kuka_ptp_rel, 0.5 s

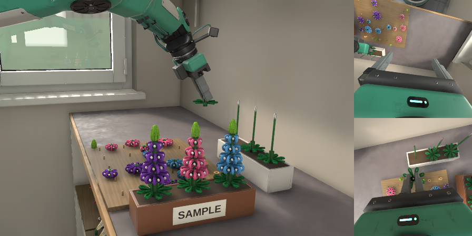R joints 106 38 -110 92 -105 63 62, 739 -211 198, 50 -2 -87, -3 -100 1, 11. L joints 118 18 -91 72 -67 104 -123, 626 62 431, 0 0 -100, 0 100 0, 110. Torso joints 601. Base. Camera 315 -996 358, 38 89 -25, 92 -39 2

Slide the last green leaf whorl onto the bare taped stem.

R: PTP_REL {A1 0.00, A2 -2.71, A3 1.46, A4 -10.25, A5 4.76, A6 -0.13, A7 -8.79}
R: GRIP(0.1)
L: PTP_REL {A1 0.05, A2 0.02, A3 0.03, A4 0.05, A5 0.03, A6 0.03, A7 0.04}
